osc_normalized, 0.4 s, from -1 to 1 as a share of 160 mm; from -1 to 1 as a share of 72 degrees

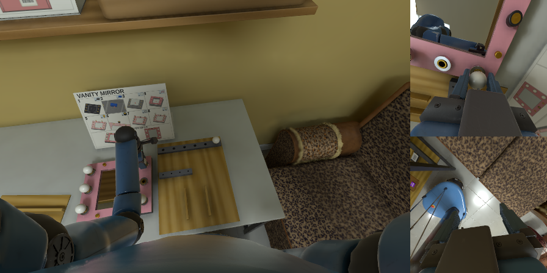R 31 -511 117, 0 0 -100, -40 -92 0, 94. L 467 315 72, -1 0 -100, 95 30 0, 41. Base. Camera 100 3 884, 54 3 -84, 5 -100 0

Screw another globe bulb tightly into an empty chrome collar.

[0.000, 0.000, 0.000, 0.000, 0.000, 0.000, -1.00, 0.003, -0.002, 0.002, 0.000, -0.002, 0.005, 0.33, 0.000, 0.000, 0.000]
